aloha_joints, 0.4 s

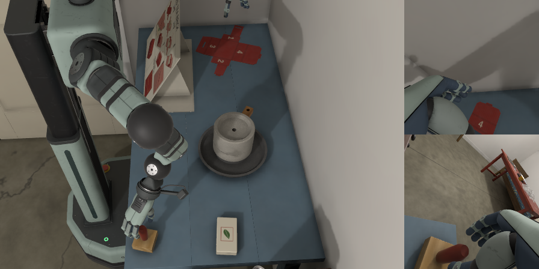R joints 133 59 -13 133 65 16 100, 136 -472 102, -1 0 -100, -72 -70 1, 45, tips 13 10 105, 17 67 106, 3 68 106, -11 68 103. L joints 118 45 71 114 74 16 15, 529 202 296, 9 -30 -95, -85 -52 8, 81, tips 13 11 103, 17 -89 104, 3 -90 105, -11 -90 102. Torso joints 800. Base. Camera 220 -1005 1167, 9 61 -78, 99 -16 0
[2.057, 0.791, 1.246, 1.983, 1.292, 0.286, 0.255, 1.00, 0.013, 0.011, 0.103, 0.017, -0.089, 0.104, 0.003, -0.090, 0.105, -0.011, -0.090, 0.102, 2.317, 1.036, -0.222, 2.325, 1.132, 0.285, 1.747, 0.55, 0.013, 0.010, 0.105, 0.017, 0.067, 0.106, 0.003, 0.068, 0.106, -0.011, 0.068, 0.103, 0.800, 0.000, 0.000, 0.000]

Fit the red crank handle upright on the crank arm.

[2.057, 0.791, 1.246, 1.984, 1.291, 0.286, 0.255, 1.00, 0.012, 0.011, 0.103, 0.017, -0.089, 0.104, 0.003, -0.090, 0.105, -0.011, -0.090, 0.102, 2.109, 1.078, -0.080, 2.251, 1.117, 0.346, 1.759, 0.56, 0.013, 0.011, 0.105, 0.017, 0.067, 0.106, 0.003, 0.068, 0.105, -0.011, 0.068, 0.103, 0.800, 0.000, 0.000, 0.000]
